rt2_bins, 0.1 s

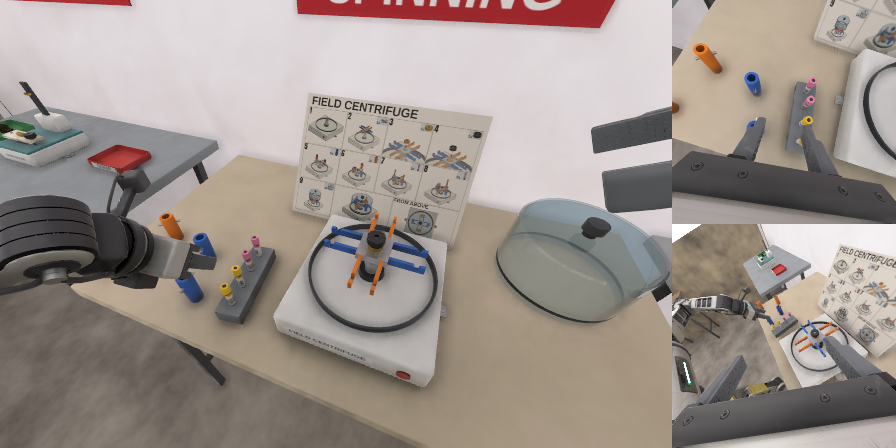R 271 -187 401, 45 71 -54, 77 -62 -16, 110. L 409 228 140, 55 -12 -83, -26 -96 -4, 50. Base. Head -1 44. Camera 122 -2 486, 72 -2 -69, -2 -100 0

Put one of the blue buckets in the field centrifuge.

0 128 128 128 128 128 128 0 127 139 126 124 122 134 138 128 128 128 128 128
